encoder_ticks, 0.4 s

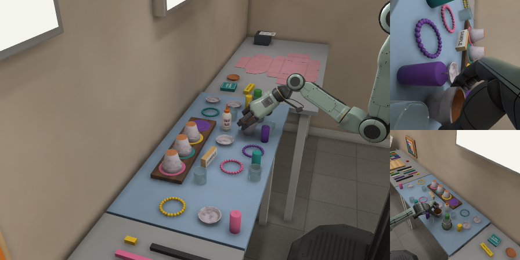R joints 13 -8 119 31 -71 -91, 551 -8 882, 56 -25 -79, 41 91 0, 72, tips 19 10 149, 31 100 150, 8 101 150, -13 48 80. Torso joints 681. Base. Camera 151 1353 1699, 38 -77 -52, -90 -44 -1
2191,1960,3401,2405,1243,1011,72,19,10,149,31,100,150,8,101,150,-13,48,80,681,0,0,2048

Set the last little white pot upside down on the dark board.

2189,1966,3412,2399,1229,1031,56,20,20,149,30,98,150,8,98,150,-13,48,76,681,0,0,2048
